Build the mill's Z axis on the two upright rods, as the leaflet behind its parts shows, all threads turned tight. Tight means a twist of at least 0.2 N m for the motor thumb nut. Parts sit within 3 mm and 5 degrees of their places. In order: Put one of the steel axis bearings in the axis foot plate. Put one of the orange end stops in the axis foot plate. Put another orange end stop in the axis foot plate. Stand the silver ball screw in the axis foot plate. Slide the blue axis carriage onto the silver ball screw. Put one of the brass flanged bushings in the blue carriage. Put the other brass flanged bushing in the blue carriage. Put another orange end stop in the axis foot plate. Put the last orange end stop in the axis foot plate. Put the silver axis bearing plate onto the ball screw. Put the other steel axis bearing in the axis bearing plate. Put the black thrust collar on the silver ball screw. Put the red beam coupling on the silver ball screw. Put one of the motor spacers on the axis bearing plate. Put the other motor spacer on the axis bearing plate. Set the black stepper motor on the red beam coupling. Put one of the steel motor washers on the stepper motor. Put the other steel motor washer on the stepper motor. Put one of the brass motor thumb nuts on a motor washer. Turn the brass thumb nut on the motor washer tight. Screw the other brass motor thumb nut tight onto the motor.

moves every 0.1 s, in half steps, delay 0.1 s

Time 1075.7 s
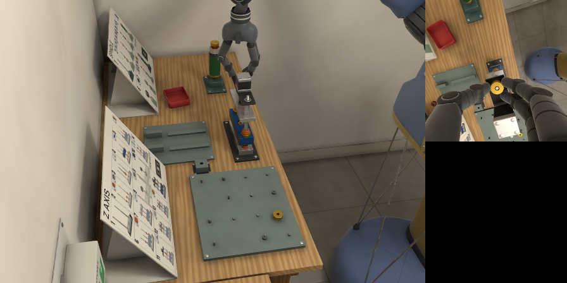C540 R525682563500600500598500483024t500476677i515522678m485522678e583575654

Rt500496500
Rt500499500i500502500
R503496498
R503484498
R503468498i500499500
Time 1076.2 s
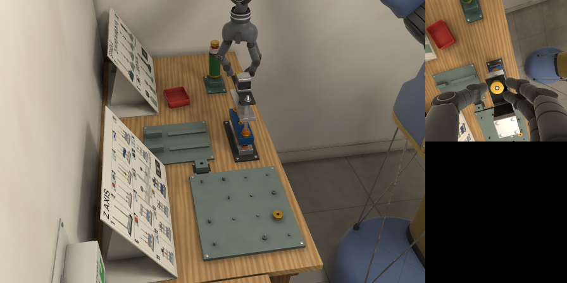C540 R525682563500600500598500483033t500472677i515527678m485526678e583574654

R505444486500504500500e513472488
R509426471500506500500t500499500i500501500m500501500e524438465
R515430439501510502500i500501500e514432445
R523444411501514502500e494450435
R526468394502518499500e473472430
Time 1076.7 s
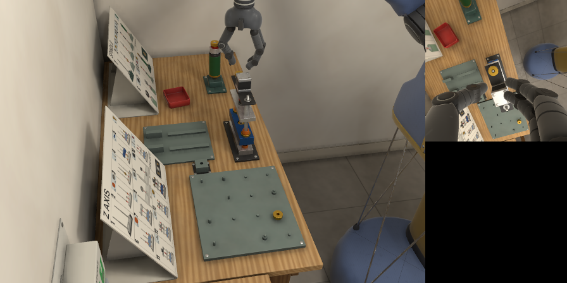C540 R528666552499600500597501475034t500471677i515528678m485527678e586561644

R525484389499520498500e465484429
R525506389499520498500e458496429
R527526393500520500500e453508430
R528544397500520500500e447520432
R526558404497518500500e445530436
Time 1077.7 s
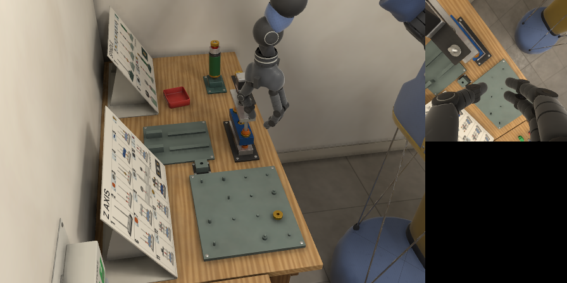C540 R541689500500600501583501444034t500471677i515528678m485527678e562568602

R523570413498518501500e456546418
R523570413498518501500e461546417
R523570413499516498500e462552416
R522570412499516498500e466556413
R522570412498518501500e470556413
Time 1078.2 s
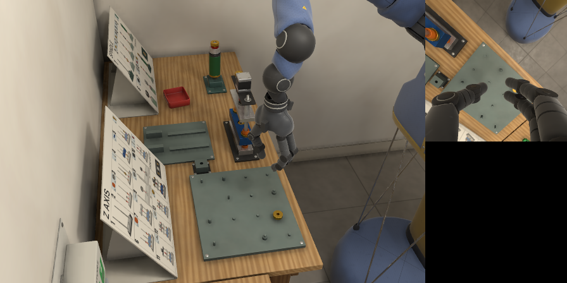C540 R546708477501600501572500431034t500471677i515528678m485527678e552580577

R521568414498518501500
R520564420498516501500
R516550438498512501500
R512532459500508503500
R507514480498504501500
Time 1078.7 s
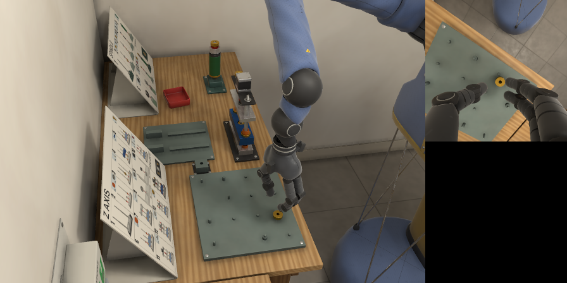C540 R551723459500600501563501422034t500471677i515528678m485527678e548592558

hold
hold
R500512500
R500528497e494518492
R500542497e492524489
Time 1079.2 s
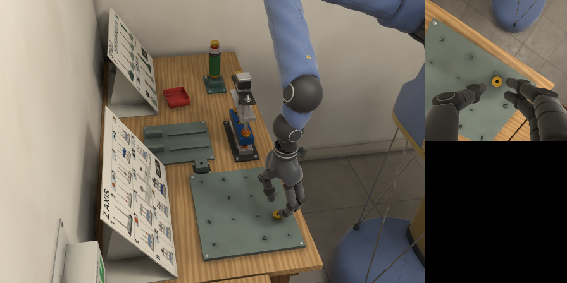C540 R551727458500600500563500422034t500471677i515528678m485527678e547594557

R500542500
R501534502
R503522500
hold
hold
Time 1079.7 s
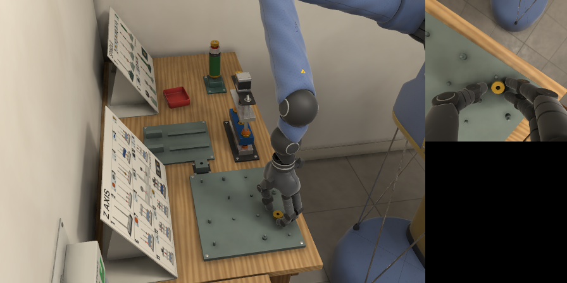C540 R551735458500600500563500422034t500471677i515528678m485527678e545599556

R502498499t500505500i500496500m500496500
Rt500512500i500488500m500488500
Rt500512500m500488500
Rt500502500i500499500m500499500
Rt500503498i500499499m500500499
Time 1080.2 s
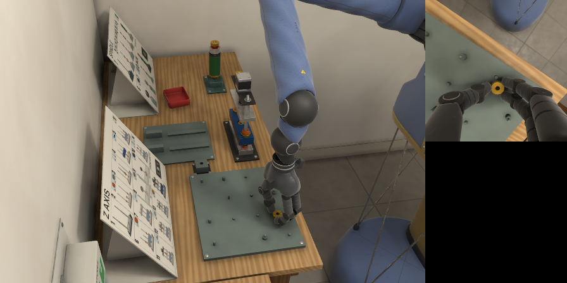C540 R551735458500600500563500422019t500479678i515521679m485519679e545599556

Rt500507496i500496497m500497497
Rt500509496i500493497m500494497
Rt500507497m500494498
Rt500508498i500492498m500493499
hold
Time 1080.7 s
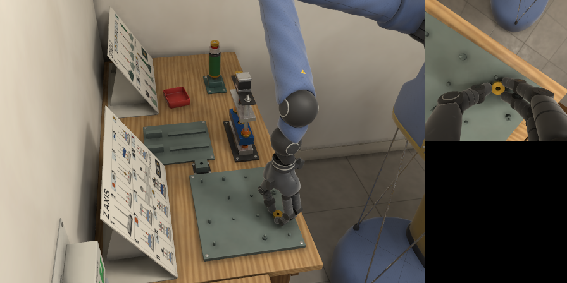C540 R551735458500600500563500422017t500481676i515521677m485519677e545599556

Rm500494498
R502496499t500508497
R502484499
R501470502
R498454514501492502500
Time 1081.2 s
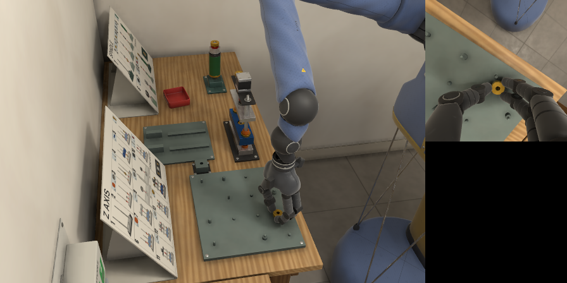C540 R551732458500600500563500422017t500480676i515520678m485519677e546598557

R494446529500482500500
R490442547500472500500e514452549
R487444560500466500500e517450560
R485444564500464500500e518452564
R485446564500464500500e519456566
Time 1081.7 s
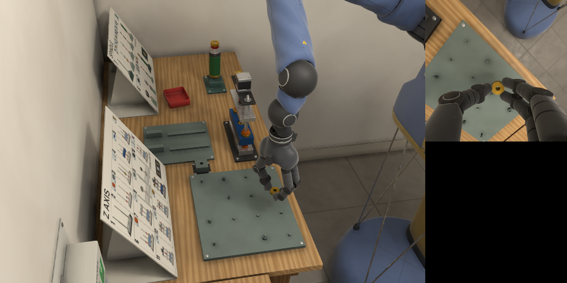C540 R547718471500600500580500440017t500480676i515520678m485519677e550585571

R485444564502464499500
R487446562502462499500
R487446562500462500500
R485446564501464502500
R485446564503464500500e532458556
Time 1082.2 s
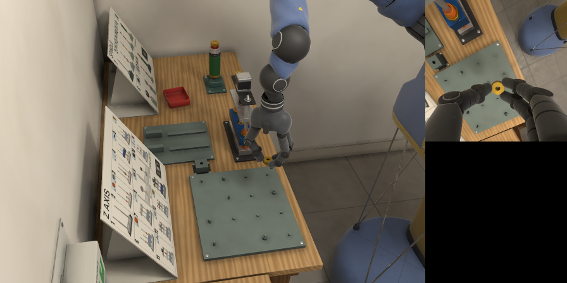C540 R542704488500600499596500471017t500480676i515520678m485519677e556574589

R487446562502464499500e535458557
R485444561500462500500
R485444564500464500500
R485446564500464500500
R485446564501464502500
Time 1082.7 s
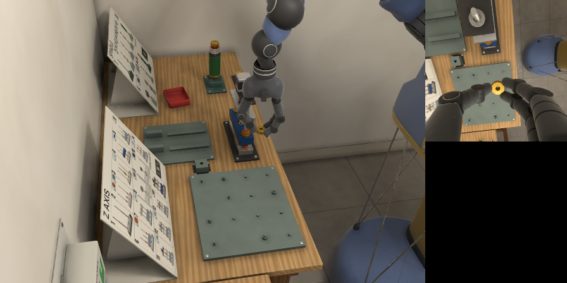C540 R538690506500600499600500504017t500480676i515520678m485519677e566564606

R485446564503462500500e540466547
R487444562503462500500e543466545
R485444561502464499500e542470546
R487448560500466500500
R489460546501472502500
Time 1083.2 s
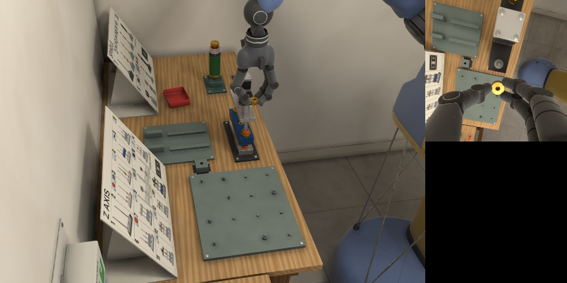C540 R533676523500600499593500537017t500480676i515520678m485519677e577555620

R495472531501482502500
R498486511503492500500
R500492503
hold
R502498499500500500500
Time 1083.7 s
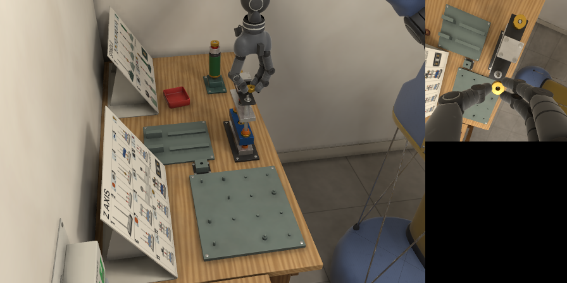C540 R532673527500600500590500545017t500480676i515520678m485519677e580554622

hold
R500506507503500500500
R497514512504500499500
R495520514504500499500
R496524511504500499500
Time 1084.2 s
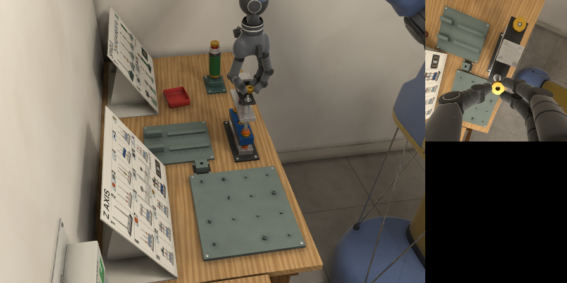C540 R531676530501600502589499545017t500480676i515520678m485519677e579555622

R499522506
R503518500e482524506
R504514499501500502500e478530511
R502512499501502502500e480530513
R502506499500512500500
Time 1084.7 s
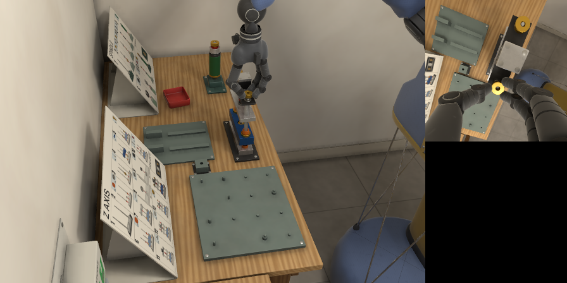C540 R531681531500600504590498544017t500480676i515520678m485519677e574560623

R502500499500524500500t500507497m500496499
R503500500500528500500
R503500500500530500500t500508497m500495499
R502500499502530499500
R502500499502530499500
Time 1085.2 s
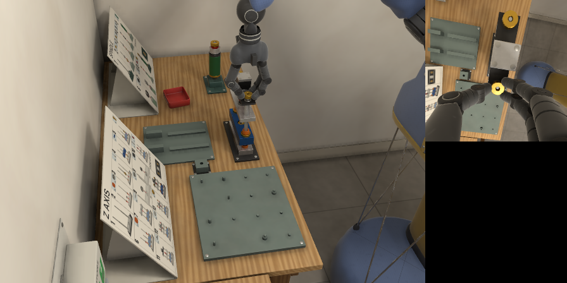C540 R531682531501600503598498522017t500480676i515520678m485519677e573563624

R502500499500530500500
R503500500500528500500
R503500500500518500500e498504501
R502500499501508502500
hold
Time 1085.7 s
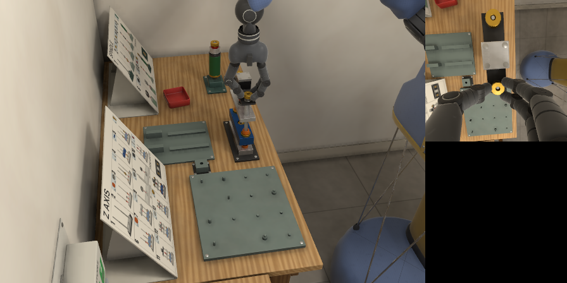C540 R530682531502600503600498503017t500480676i515520678m485519678e573563624

hold
Rt500506498i500494498m500496499
Rt500502500i500498500m500499500
Rt500499500i500501500m500501500
Rt500498500i500502500m500502500
Rt500497500i500503500m500503500
Rt500496500i500504500m500504500
R503496498500500500500
Ri500501500
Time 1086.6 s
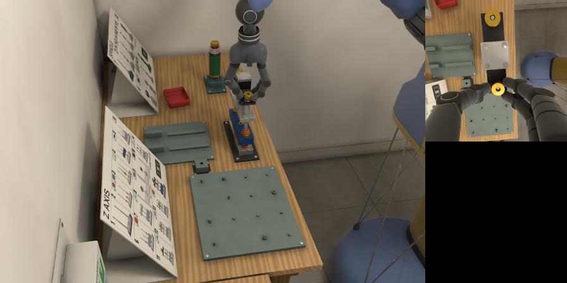C540 R530682531502600503600498503025t500476676i515524678m485523678e573564624

R506496501t500498500m500502500
R522496516497500502500i500501500
R531494529494500505500i500501500
R498494524t500499500
R456496501
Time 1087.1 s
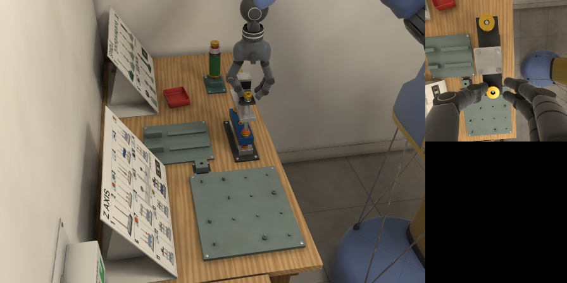C540 R534681535499600500600501503032t500471677i515526678m485525678e575565632

R454500452t500501500e472502449
R486500418e470496433
R532498436m500490498e486494461
R562496476i500488498m500496500e506498508
R553496541m500499500e523506558
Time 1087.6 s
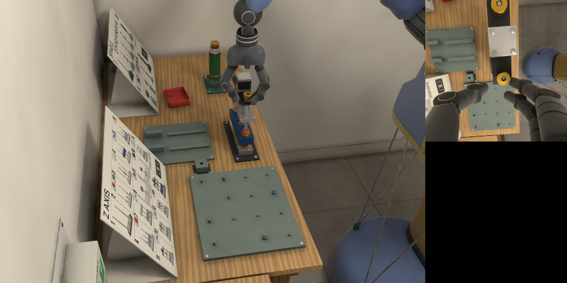C540 R531682524500600501600500503032t500473677i515529679m485525678e572564623

R517496580i500498500e528514579
R469500565e512514546
R446502521t500510498e490510497
R455498453e471502447
R487498415t500501500e468498429
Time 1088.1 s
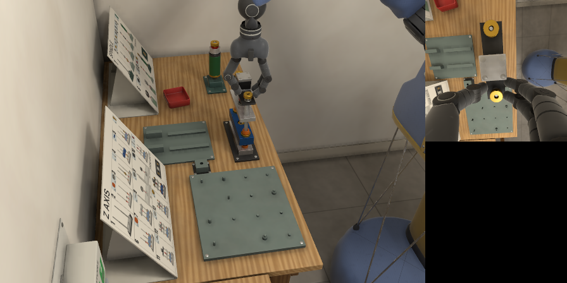C540 R528682534500600500600500503034t500473677i515525678m485534680e573565628

R530498433m500490498e483496460
R559498476m500496499e503498508
R551496542i500494498m500499500e523504558
R517496580i500498499e530512577
R471498564e513514545
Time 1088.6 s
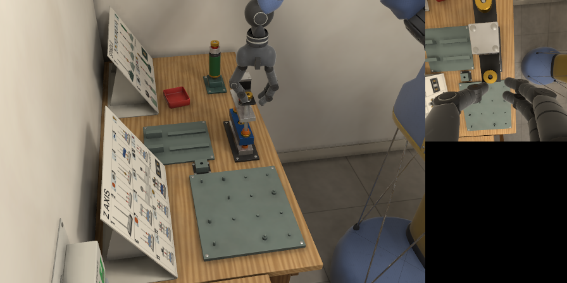C540 R535681529499600500600501504037t500466678i515525678m485525678e575564630

R446500521t500510497i500501500e490512497
R454500455t500504499e469504448
R487500415e466498431
R532498432t500499500m500490498e485494459
R559498476t500499500i500489498m500496499e505498506
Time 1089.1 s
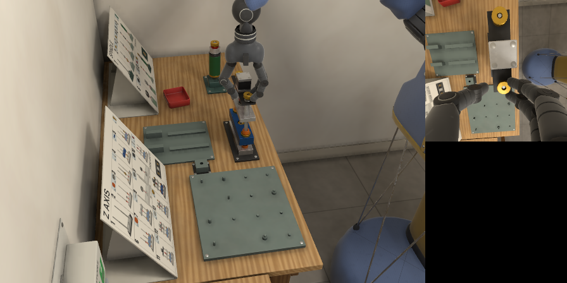C540 R528682525500600501600500503034t500474676i515534679m485527678e571564622

R551496542m500499500e523506558
R517496580i500498500e530512577
R471498564m500501500e512514546
R444500519t500511498e488512497
R454498455t500505499e471502447
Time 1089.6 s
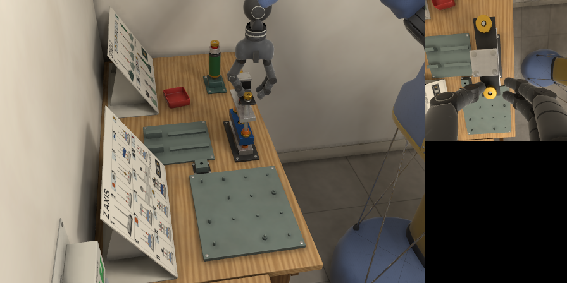C540 R531682536499600500600501503032t500471677i515525678m485525678e574566631

R487500415t500501500e468496429
R533498433m500490498e485494459
R559498476i500489498m500496499e503498508
R550496540m500499500e523506558
R517496580i500499500e529514576
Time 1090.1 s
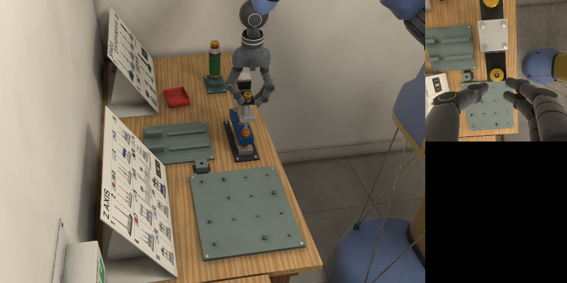C540 R535682525499600501600501503030t500473676i515526678m485525678e573564627

R471498564e512516546
R444500522t500510498e489512498
R454498455e471502447
R487498415t500501500e468496429
R532498432m500489498e483496460
